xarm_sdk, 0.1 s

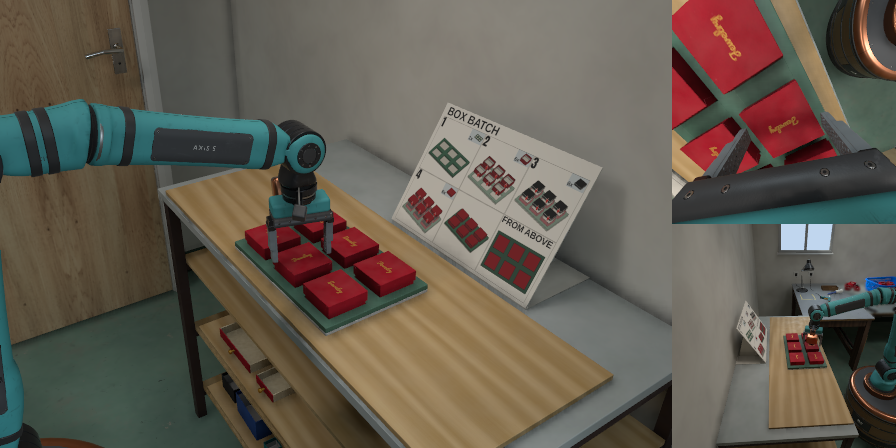R 661 126 78, 0 0 -100, -100 6 0, 98. Camera 348 -932 780, 30 81 -50, 94 -34 0
arm.set_servo_cartesian([660.6, 126.1, 77.9, -179.7, -0.1, -93.3])
arm.set_gripper_position(756)

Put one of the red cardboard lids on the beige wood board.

arm.set_servo_cartesian([660.5, 126.3, 77.8, -179.8, -0.2, -105.8])
